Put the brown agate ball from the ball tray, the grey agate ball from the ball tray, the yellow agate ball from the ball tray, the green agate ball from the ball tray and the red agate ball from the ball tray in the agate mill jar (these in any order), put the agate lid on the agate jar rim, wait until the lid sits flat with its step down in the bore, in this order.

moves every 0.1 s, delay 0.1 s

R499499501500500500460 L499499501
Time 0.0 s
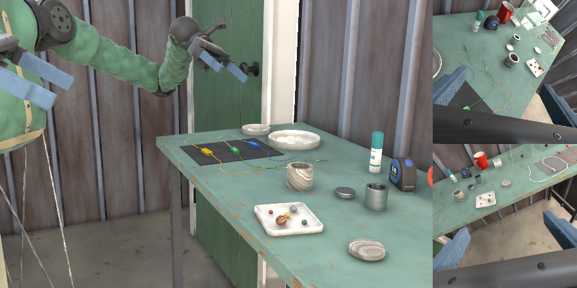C516 R450527395585551512512503401110e286518346 L512541540560547435443468424110e448567686

R504499503500500500460
R513499507500500501460
R522501512499500503460
R528503515499500505460
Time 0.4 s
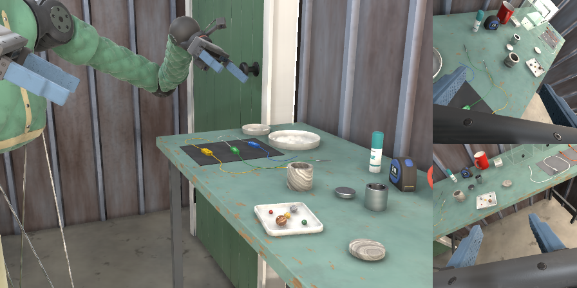C516 R454527397585552512512503401060e292527345 L512541540560547435443468424110e448567686

R530504517499500507478 L500499501
R534507519498500508500
R540511523498500509500
R542515524498500510500 L498498502
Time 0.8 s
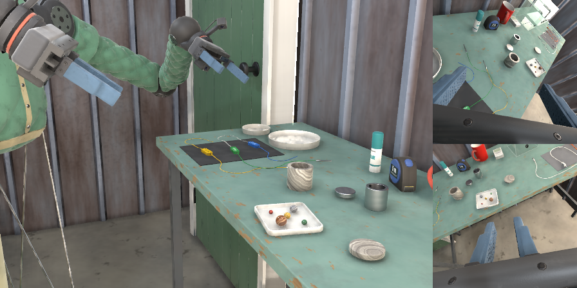C516 R469531404578561511512503401027e320549345 L512542540560547435443468424110e448567686

R542518524498499510500
R540521523498499510500 L499499500
R539523522498500510500
R539525521498500510500
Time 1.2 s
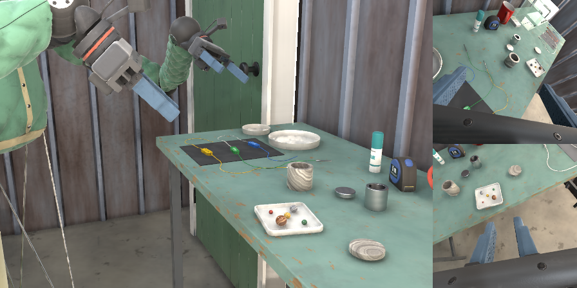C516 R487540414568573510513502401027e351558350 L512542540560547435443468424110e448567687

R537527520498500510500
R536530519498500510500 L498498500
R534531518498500509500
R533533517498500509500
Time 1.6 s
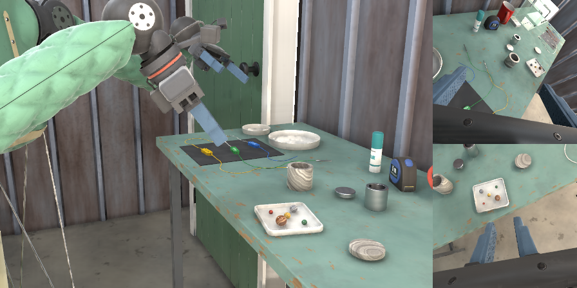C516 R504552422556582508513501401027e374562358 L513542540560547435443468424110e448567687

R532535516498500510500
R530538514498500510500
R527538512498499509500
R523536509498499509500 L498498500
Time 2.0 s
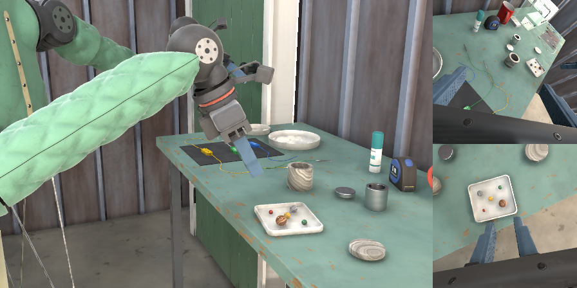C516 R518569429543590506513501401027e390565368 L513542540560547435443468424110e448567687

R518532506498500507500
R511525503499500504500
R506517502500500502500
R502508500
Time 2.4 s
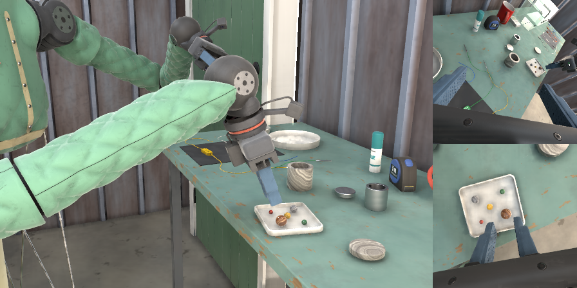C516 R525582431534594505514500401027e398567374 L512542540560547435443468424110e448566687

R500502500
hold
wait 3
R498498499
R498497498
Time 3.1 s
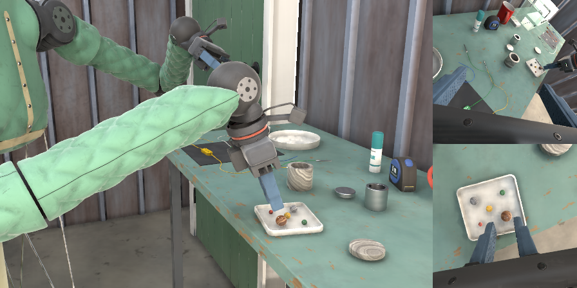C516 R526583432534594505514500401027e399568375 L512542541560547435443468424110e448566687

hold
hold
hold
R501506500
R504513500
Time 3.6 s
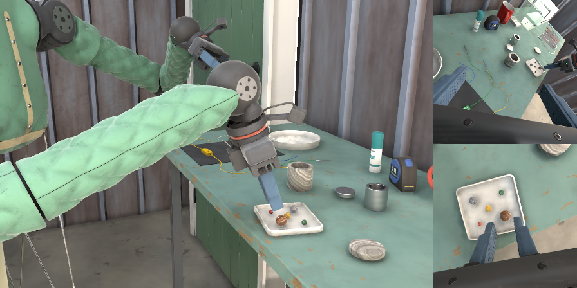C516 R526583431534594505514500401027e399568375 L512542540560547435443468424110e448566687

R506517500
R505514500
R503510500
R501506500
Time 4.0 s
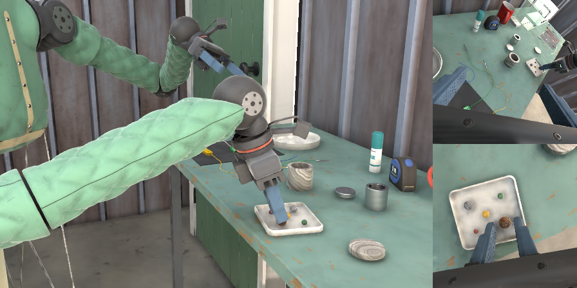C516 R528590431534594505514500401027e399570376 L512542540560547435443468424110e448566687

R500503500
hold
hold
hold
R498498499500500500487
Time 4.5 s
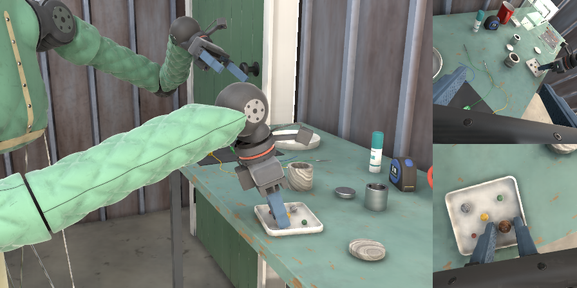C516 R529592431534594505514500401027e399571377 L512542540560547435443468424110e448566687

hold
hold
R499499500
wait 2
R499494501
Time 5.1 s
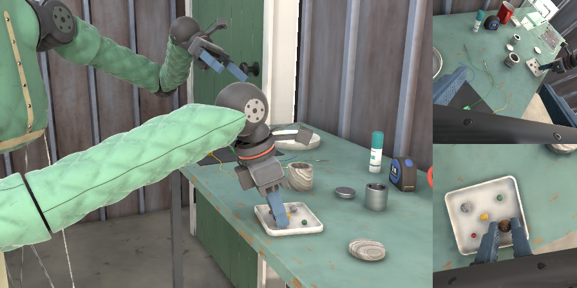C516 R529592431534594505514500401019e399571377 L512541540560547435443468424110e448566687

R500485504
R503477513
R508473526
R512474537
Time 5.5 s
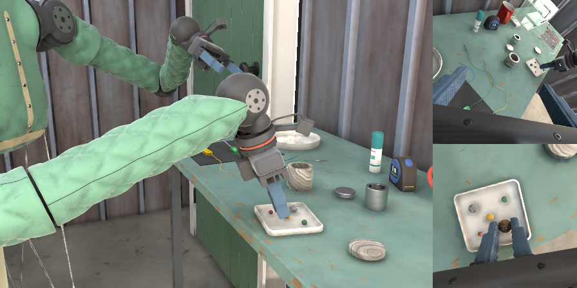C516 R530587434534594505514500401019e402569378 L512541540560547435443468424110e448566687

R513479545500500499500
R514486546
R514490548
R514494546e530501533
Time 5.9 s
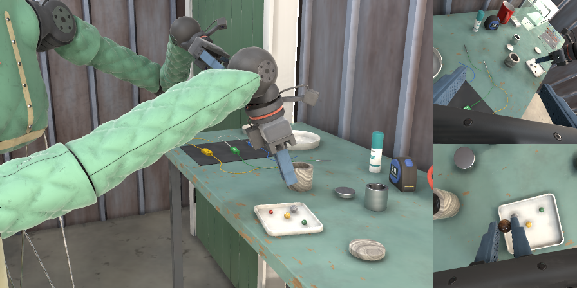C516 R536579452535594505514500401019e414566387 L512542541560547435443468424110e448567687

R514496548500500499500e530502536
R513500544e526502533
R511502538e522501530
R508505527
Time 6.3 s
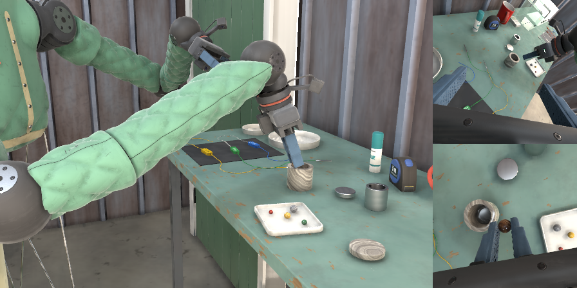C516 R543578472535594504514500401019e426566399 L512542541560547435443468424110e448567687

R504505517
R501504508
R500501503
hold
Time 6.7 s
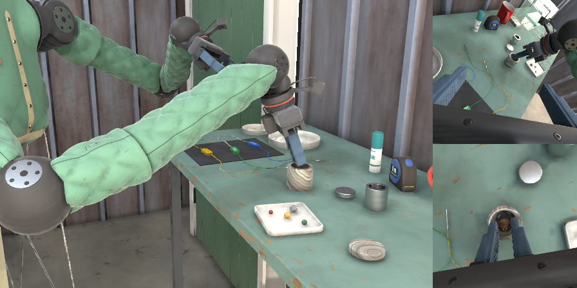C516 R545580480535594504514500401019e429566405 L512542541560547435443468424110e449567686

hold
hold
R498498500500500500515
R498498499500500500505
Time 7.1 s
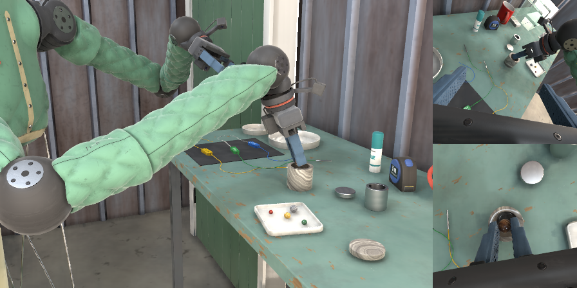C516 R546580481535593505514500401019e430567406 L512542541560547435443468424110e448567687

hold
hold
R498496495
R495492486
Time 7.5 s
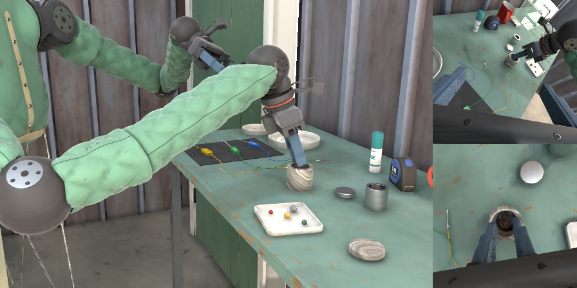C516 R545580480535594505514500401024e430566405 L512542540560547435443468424110e448567686

R491491472
R487493458
R485498449
R484503448
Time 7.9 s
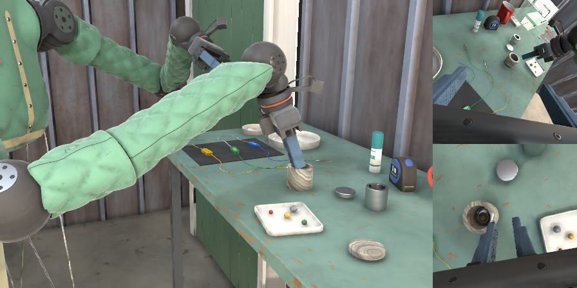C516 R542578467535593504514500401024e424565398 L512541540560547435443468424110e449567686

R486509452e476507478
R488513460 L499499500
R491516471
R494514484
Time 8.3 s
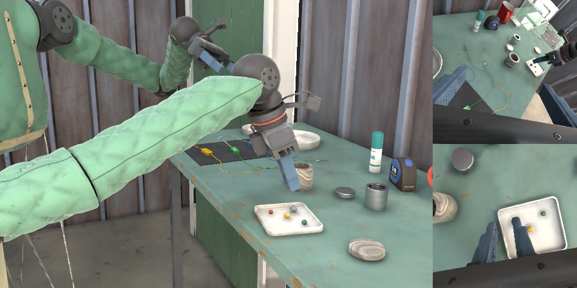C516 R536583448535593505514500401024e413567386 L512542541560547435443468424110e448567687

R497510493
R498504498
hold
hold
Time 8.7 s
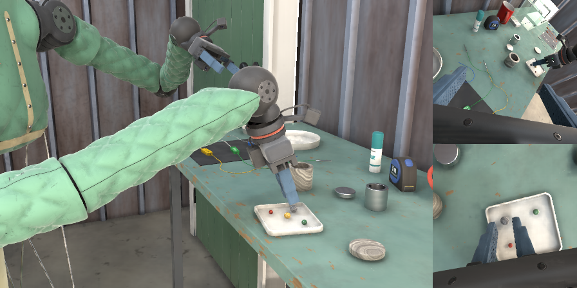C516 R535587445535594505514500401024e409569384 L512542540560547435443468424110e448567687

R499498500
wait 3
R499498501
hold
hold
R499499499
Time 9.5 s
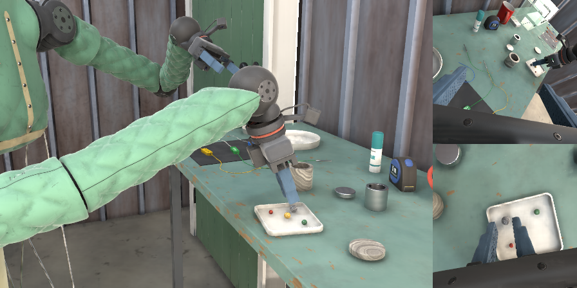C516 R536587445535594505514500401024e410569384 L512542541560547435443468424110e448566687

hold
R501503499
R502508500
R502510500
R502509500
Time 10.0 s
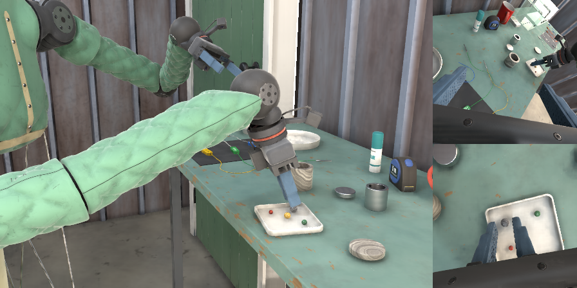C516 R536589445535594505514500401024e410570385 L512542540560547435443468424110e448566687

R502506500
R501504500
hold
hold
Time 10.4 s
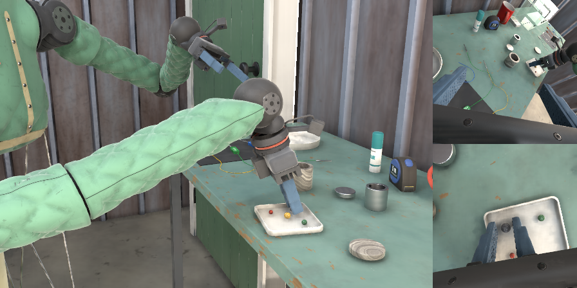C516 R538592446535594505514500401024e410571386 L512542540560547435443468424110e448566687

hold
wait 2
R498498499
hold
hold
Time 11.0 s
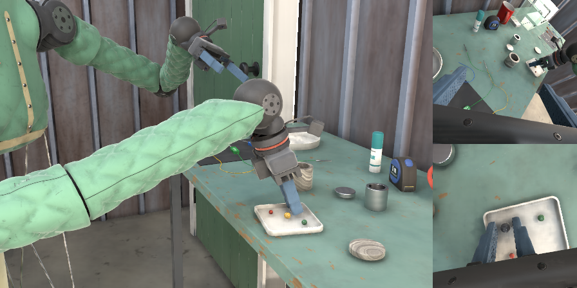C516 R538592445535594505514500401024e410571386 L512542540560547435443468424110e448566687

R499499499
hold
R499499500500500500486
R499498500
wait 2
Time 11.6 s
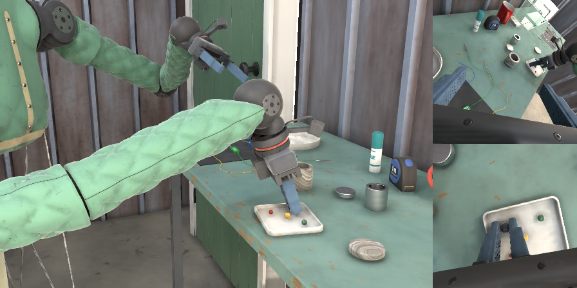C516 R538592445535594504514500401014e410571386 L512542540560547435443468424110e448566687

R498497500
R499490501
R500481505500501500500
R503473515500502500500
R506471527500503500500
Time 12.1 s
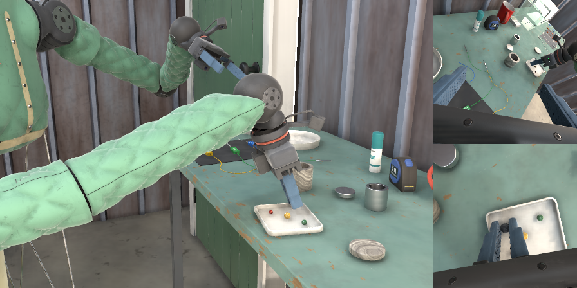C516 R538588446535594504513500401014e411569386 L512542540560547435443468424110e448566687

R508474538500504500500
R509482542500504500500
R510488545500504499500e528499533
R510494543500504499500e526502534
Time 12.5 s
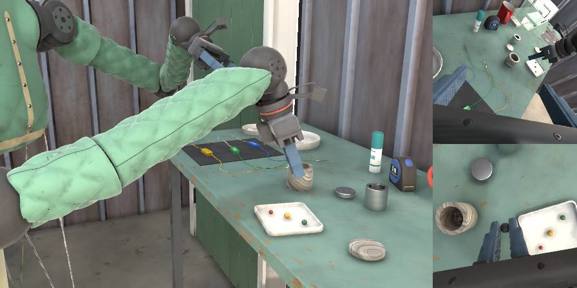C516 R542579461535594502508500400014e421565394 L512542541560547435443468424110e448566687

R508500539500503500500
R506503531500502500500
R504505520
R501505511501501499500 L498498499
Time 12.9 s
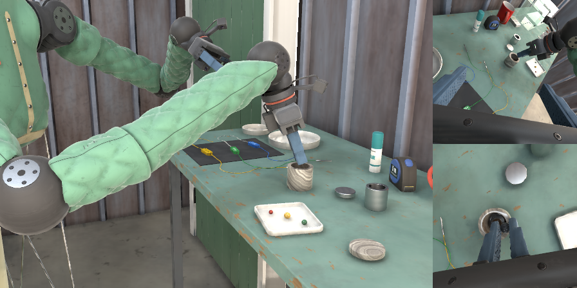C516 R546579477535594501503499400014e430566405 L512542541560547435443468424110e449567686

R499502504
R499500501
hold
R499499500
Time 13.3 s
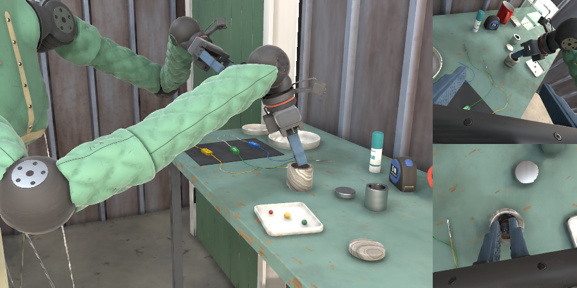C516 R547580480536593501502500400014e431567407 L512542540560547435443468424110e449567686

hold
hold
R498498499500500500514
R498498499500500500508
hold
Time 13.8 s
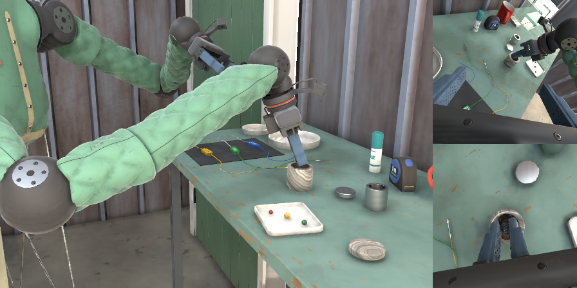C516 R547581481536593501502500400014e431567407 L512542540560547435443468424110e449567686

hold
hold
hold
R498496496
